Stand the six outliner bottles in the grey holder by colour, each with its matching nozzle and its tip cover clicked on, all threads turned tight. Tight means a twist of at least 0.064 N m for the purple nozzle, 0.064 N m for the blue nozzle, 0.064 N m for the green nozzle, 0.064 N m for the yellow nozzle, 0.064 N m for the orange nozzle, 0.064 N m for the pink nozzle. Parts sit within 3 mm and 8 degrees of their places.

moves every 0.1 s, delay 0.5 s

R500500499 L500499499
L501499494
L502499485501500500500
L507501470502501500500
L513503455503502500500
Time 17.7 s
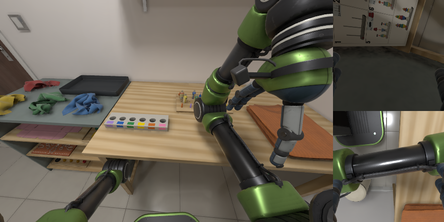C541 R545546292500600500497500600126t500425646i512574647m488574647e541571336 L437704401499588548503548412126t500575645i512426647m488426647e440637304

L520507441504504500500
L525510432504505500500
L526512426504506500500
L524512423504505500500
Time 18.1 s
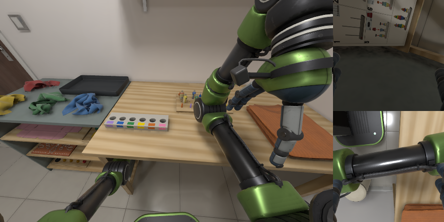C541 R545546292500600500497500600126t500425646i512574647m488574647e541571336 L438704397499587548502548413126t500575645i512426647m488426647e441641299

L518509421503504500500
L510505420503503500500
L503501419
L499499418
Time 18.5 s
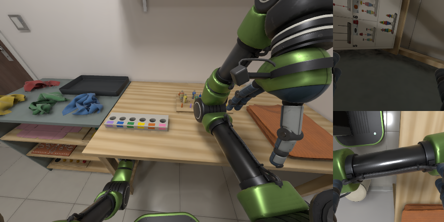C541 R545546292500600500497500600126t500425646i512574647m488574647e541571336 L444706381501586552499552414126t500575645i512426647m488426647e442651284

L497498417
L496498416
L496498414
L496499413499500500500
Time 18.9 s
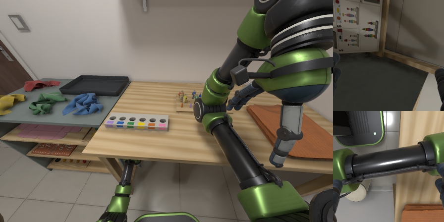C541 R545546292500600500497500600126t500425646i512574647m488574647e541571336 L449709353503583555495555417126t500575645i512426647m488426647e443662251

L496499412498500500500
L495499411497500500500
L495499410497500500500
L495499409496500500500
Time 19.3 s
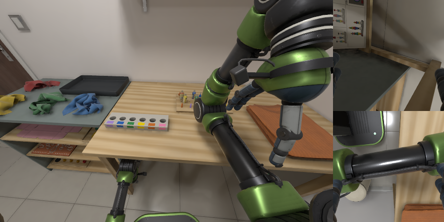C540 R545546292500600500497500600126t500425646i512574647m488574647e541572336 L448709327503583555495555417126t500575645i512426647m488426647e441661225

L496499411496500500500
L496499414496500500500
L497499426496500500500
L497499440
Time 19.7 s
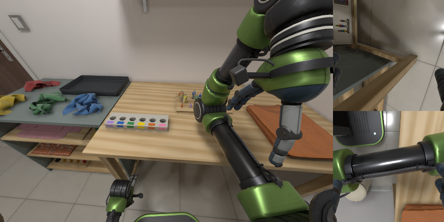C540 R545546292500600500497500600126t500425646i512574647m488574647e541572337 L446709302503584554495554416126t500575645i512426647m488426647e440656205

L498499460498500500500
L499500477
hold
hold
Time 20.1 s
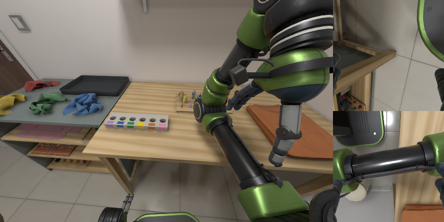C540 R545546292500600500497500600126t500425646i512574647m488574647e541572337 L445709275503587550495550414126t500575645i512426647m488426647e438641180

hold
hold
hold
R500497499 L500498500
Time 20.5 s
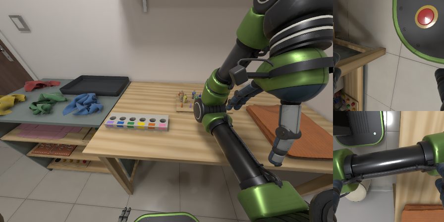C540 R545546292500600500497500600126t500425646i512574647m488574647e541572337 L444709262503588548495548413126t500575645i512426647m488426647e437629168

R500494499e500494500 L500495499e497495500
R500490499e500490500 L500490499e497491500
R501486499e500486500 L500486499e498485501
R501482499e500482500 L500482500e499482501
R501478499e500478500 L500478500e500478501
R500474498e500474500 L500473500e500475500
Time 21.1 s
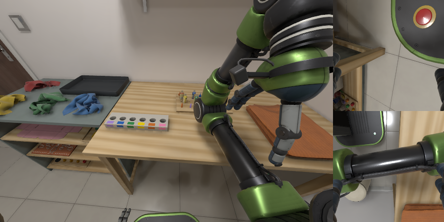C540 R545546292500600500497500600126t500425646i512574647m488574647e541571337 L444708262503588548495548412126t500575645i512426647m488426647e437628167

R500470498e500470500 L500469500e500473500
R500467498e500467500 L500467499e500471499
R500467499e500468500 L500468499e500471499
R500470499e500470500 L500470499e500472500
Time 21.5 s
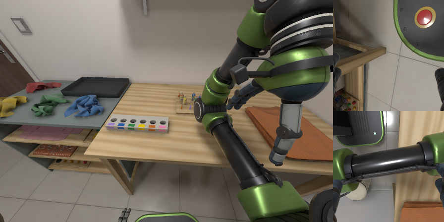C540 R545546292500600500497500600126t500425646i512574647m488574647e541571337 L444708262503588548495548412126t500575645i512426647m488426647e436628167

R500472499e500472500 L500472499e499473500
R500473499e500473500 L500473500e499474500
R500474499e500474500 L500474500e499474501
R500473499e500473500 L500473500e500473501
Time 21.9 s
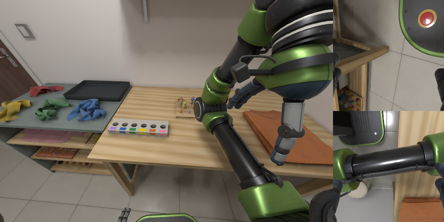C540 R545545292500600500497500600126t500425646i512574647m488574647e541572337 L444707262503588548495548412126t500575645i512426647m488426647e436629167

R501472499e500472500 L500472499e500472500
R501472499e500472500 L500472499e500472500
R501472499e500473500 L500473499e500473500
R500473499e500473500 L500473500e500473500
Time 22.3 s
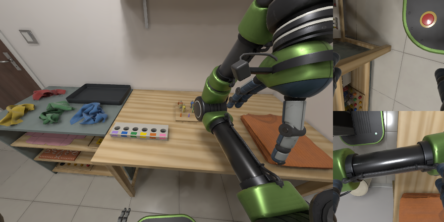C540 R545544292500600500497500600126t500425646i512574647m488574647e541571337 L444707261503588548495548412126t500575645i512426647m488426647e436629167

R500472499e500472500 L500472500e500473500
R500472499e500472500 L500471500e500473500
R500473498e500474500 L500473499e500473500
R500474498e500474500 L500474499e500473500
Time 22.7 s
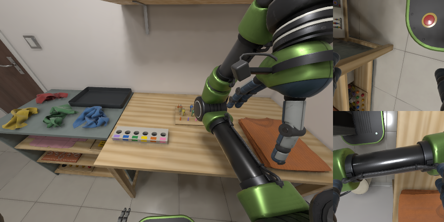C540 R545544292500600500497500600126t500425646i512574647m488574647e541570337 L444707261503588548495548412126t500575645i512426647m488426647e436628167

R500474498e500474500 L500474499e500473500
R500473499e500473500 L500473499e500473500
R501472499e500473500 L500473499e500473500
R501472499e500472500 L500473499e500473500
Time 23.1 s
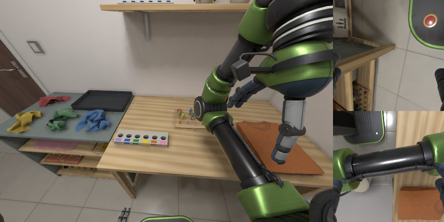C540 R545544292500600500497500600126t500425646i512574647m488574647e541570337 L444707262503588548495548412126t500575645i512426647m488426647e436628167

R501472499e500473500 L500472500e499473501
R500473499e500473500 L500472500e499473501
R500473499e500473500 L500472500e499473501
R500473498e500473500 L500473499e500473500
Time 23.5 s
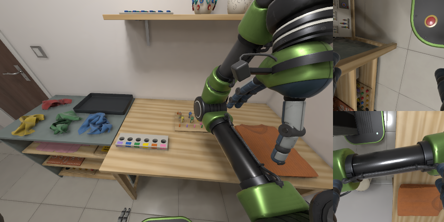C540 R545544292500600500497500600126t500425646i512574647m488574647e541570337 L444707261503588548495548412126t500575645i512426647m488426647e436628167

R500473498e500473500 L500474499e500473500
R500472498e500472500 L500472499e500473500
R500472499e500472500 L500472499e500473500
R501473499e500473500 L500473499e500473500
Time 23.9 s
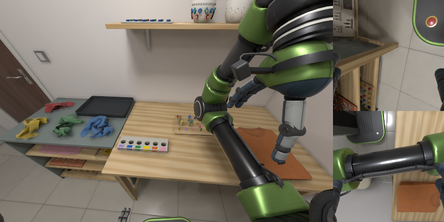C540 R545544292500600500497500600126t500425646i512574647m488574647e541571337 L444707262503588548495548412126t500575645i512426647m488426647e436629167

R501473499e500473500 L500473499e500473500
R501474498e500474500 L500474499e500473501
R500473498e500473500 L500473500e500473501
R500472498e500472500 L500472500e500472501
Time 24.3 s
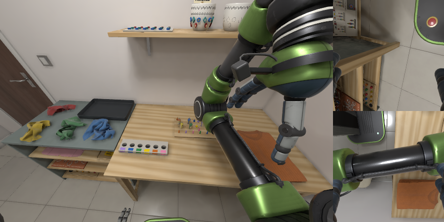C540 R545544292500600500497500600126t500425646i512574647m488574647e541570337 L444707262503588548495548412126t500575645i512426647m488426647e436628167

R500470499e500471500 L500470500e500471500
R500470499e500471500 L500470499e500471500
R500471499e500472500 L500471499e499472500
R500472498e500472500 L500472499e499473500
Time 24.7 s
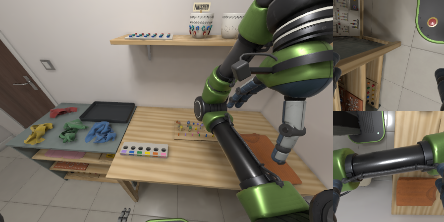C540 R545544292500600500497500600126t500425646i512574647m488574647e541570337 L444707261503588548495548412126t500575645i512426647m488426647e436628167

R500473498e500473500 L500473499e499473500
R501473498e500473500 L500473499e500473500
R501474499e500474500 L500474499e500473500
R501475499e500476500 L500476499e500474501
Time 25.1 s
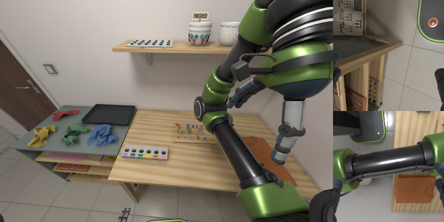C540 R545544292500600500497500600126t500425646i512574647m488574647e541571337 L444707262503588548495548412126t500575645i512426647m488426647e436629167

R500478499e500479500 L500479499e500475502
R500483499e500483500 L500482499e500479502
R500487498 L500487499e500484501
L500491499
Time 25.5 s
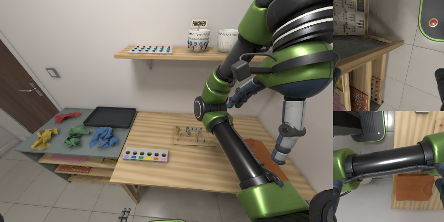C540 R545544292500600500497500600126t500425646i512574647m488574647e541571337 L444707262503588548495548412126t500575645i512426647m488426647e436629167

hold
hold
hold
hold
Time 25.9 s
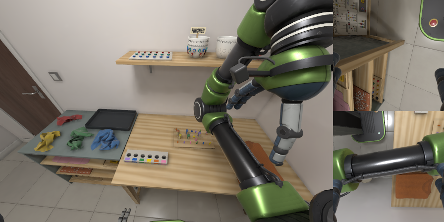C540 R545546292500600500497500600126t500425646i512574647m488574647e541572337 L444708261503588548495548412126t500575645i512426647m488426647e436629167

hold
R500497499 L500498500
R500494499e500494500 L500495500e496495501
R501489499e500489500 L500489500e496489501
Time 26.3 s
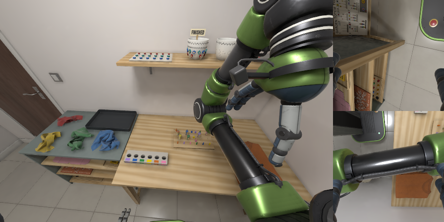C540 R545546292500600500497500600126t500425646i512574647m488574647e541572337 L444708261503588548495548412126t500575645i512426647m488426647e437628167

R501482498e500483500 L500482499e496482501
R501476498e500476500 L500476499e498477500
R500470498e500470500 L500470499e499473499
R500465498e500466500 L500466499e499471499
R500467498e500467500 L500467499e499471499
R500469499e500469500 L500469499e500472500
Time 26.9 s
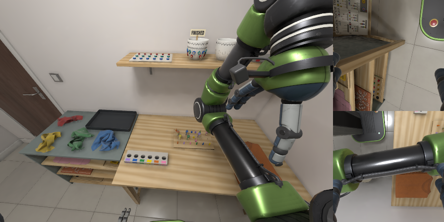C540 R545546292500600500497500600126t500425646i512574647m488574647e541571337 L444708262503588548495548412126t500575645i512426647m488426647e437628167

R500472499e500473500 L500472499e500473500
R501474499e500474500 L500474499e500473500
R501473498e500473500 L500473499e500473500
R501473498e500473500 L500473499e499473500
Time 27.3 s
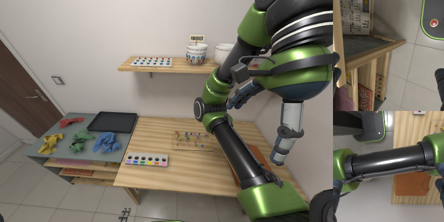C540 R545545292500600500497500600126t500425646i512574647m488574647e541571337 L444707262503588548495548412126t500575645i512426647m488426647e436628167

R500473498e500473500 L500473499e499473500
R500472498e500472500 L500472499e499473500
R500473498e500473500 L500473499e500473500
R500473499e500473500 L500473499e500473500
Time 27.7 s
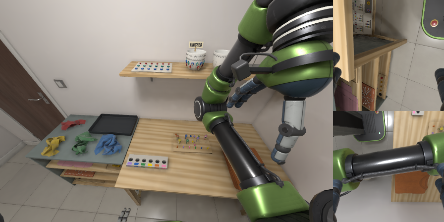C540 R545544292500600500497500600126t500425646i512574647m488574647e541569337 L444707262503588548495548412126t500575645i512426647m488426647e436627167

R500473499e500473500 L500473499e500473500
R501472499e500472500 L500472499e500473500
R501473498e500473500 L500473499e500473501
R501472498e500472500 L500472499e500472500
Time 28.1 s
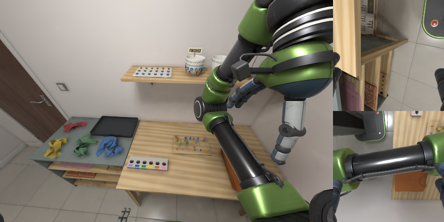C540 R545544292500600500497500600126t500425646i512574647m488574647e541570337 L444707262503588548495548412126t500575645i512426647m488426647e436628167

R500472498e500472500 L500472499e499472501
R500471498e500472500 L500472499e499472500
R500472498e500473500 L500473499e499473500
R500473498e500473500 L500473499e500473500
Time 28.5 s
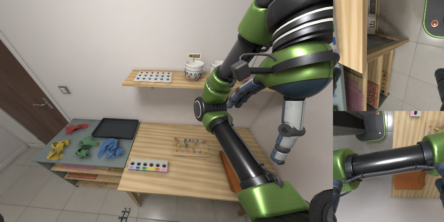C540 R545544292500600500497500600126t500425646i512574647m488574647e541570337 L444707262503588548495548412126t500575645i512426647m488426647e436628167

R500476498e500476500 L500475499e500474501
R501480498e500481500 L500480499e500475502
R501487499 L500487499
hold
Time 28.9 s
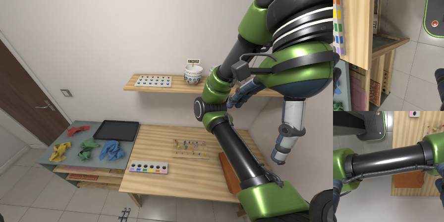C540 R545544292500600500497500600126t500425646i512574647m488574647e541569337 L444707262503588548495548412126t500575645i512426647m488426647e436627167

hold
hold
R500498498
hold
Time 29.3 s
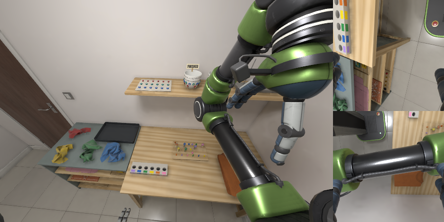C540 R545545292500600500497500600126t500425646i512574647m488574647e541571337 L444708262503588548495548412126t500575645i512426647m488426647e436627167

hold
hold
R501497489492500499500t500507500i500493500m500493500
R502494480482500498500t500512500i500488500m500488500
